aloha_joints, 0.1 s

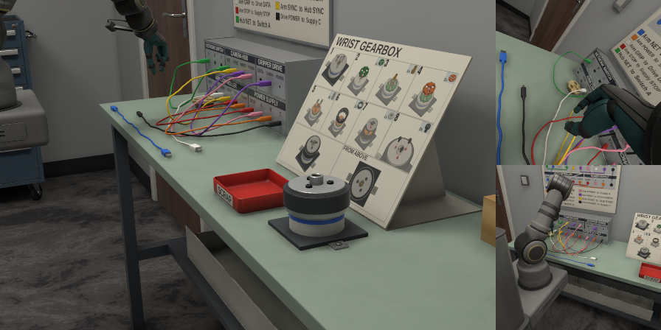R joints 28 34 55 111 -46 16 14, 500 197 949, 2 1 -100, 78 63 2, 11, tips 13 23 104, 13 56 105, 5 36 62. Torso joints 569. Base. Camera 58 -1551 1224, 35 89 -30, 93 -38 -4
[0.496, 0.595, 0.960, 1.929, -0.795, 0.278, 0.251, 0.14, 0.013, 0.023, 0.104, 0.013, 0.056, 0.105, 0.005, 0.036, 0.062, 0.569, 0.000, 0.000, 0.000]

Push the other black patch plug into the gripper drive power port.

[0.366, 0.558, 0.831, 1.957, -0.752, 0.185, 0.458, 0.13, 0.013, 0.023, 0.104, 0.012, 0.056, 0.105, 0.005, 0.037, 0.062, 0.569, 0.000, 0.000, 0.000]
